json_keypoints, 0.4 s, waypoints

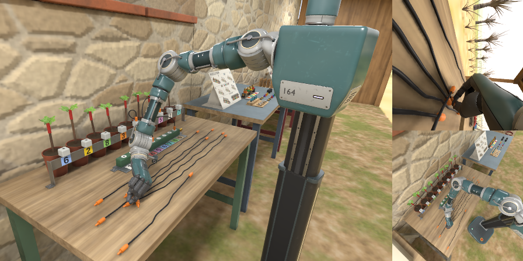R 406 -374 21, 71 6 -71, -5 100 4, 0, tips 15 40 123, 17 53 125, 7 44 67, -10 41 60, -21 40 55. Base. Camera 752 237 558, -68 -63 -37, -70 72 6
{"arm": {"points": [321.2, -381.0, 106.1, 406.3, -384.2, 20.9, 405.4, -364.2, 21.6], "thumb": [15.1, 40.3, 123.1], "index": [16.5, 52.9, 124.6], "middle": [6.7, 44.1, 66.8], "ring": [-9.9, 40.8, 60.1], "little": [-21.4, 40.2, 54.5]}, "base": [0.0, 0.0, 0.000]}

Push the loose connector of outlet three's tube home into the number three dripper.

{"arm": {"points": [344.0, -378.6, 105.4, 429.0, -381.9, 20.2, 428.1, -361.9, 20.9], "thumb": [15.0, 41.1, 123.2], "index": [16.6, 51.6, 124.6], "middle": [6.6, 44.0, 66.5], "ring": [-9.8, 42.1, 59.1], "little": [-21.0, 40.8, 53.4]}}
